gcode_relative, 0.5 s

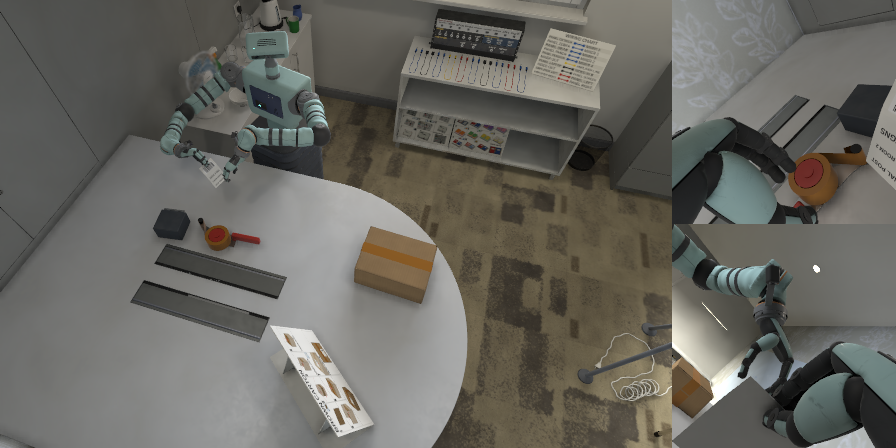R 530 17 1316, 0 81 -59, 0 59 81, 0, tips 13 35 103, 17 43 105, 3 44 105. L 529 158 1327, 6 -23 -97, -100 -2 -6, 32, tips 13 -17 104, 18 -62 106, 4 -62 105. Base. Camera 1342 1226 2758, -48 -32 -82, -53 85 -2

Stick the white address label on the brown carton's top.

T1 G91 G1 X0.4 Y-2.4 Z-0.1 A0.2 B0.1 C0.0 S0.0
T1 M100 (thumb) -1.3 0.8 -0.6
T1 M100 (index) -0.1 -1.1 -1.1
T2 G91 G1 X0.1 Y-2.6 Z0.4 A0.2 B0.1 C0.0 S32.4
M100 (base) -21.9 40.9 0.4
